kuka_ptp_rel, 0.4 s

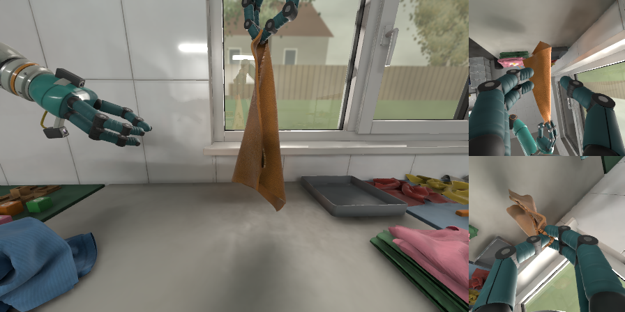R joints 106 43 -46 76 90 -100 5, 543 -51 1223, 26 28 -92, 53 76 38, 0, tips 0 -4 141, 12 5 144, -12 7 145. L joints 54 75 -38 98 -51 53 22, 515 191 1049, 25 -82 -51, 96 17 20, 40, tips 0 29 146, 12 -28 147, -12 -28 147. Torso joints 477. Base. Head 0 15. Camera 201 0 1080, 97 0 -26, 0 -100 0

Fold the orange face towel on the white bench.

R: PTP_REL {A1 0.23, A2 -0.23, A3 0.28, A4 0.73, A5 -0.61, A6 -0.18, A7 15.87}
L: PTP_REL {A1 -3.87, A2 -0.51, A3 1.25, A4 1.06, A5 2.56, A6 -3.85, A7 0.21}
L: GRIP(40.0)
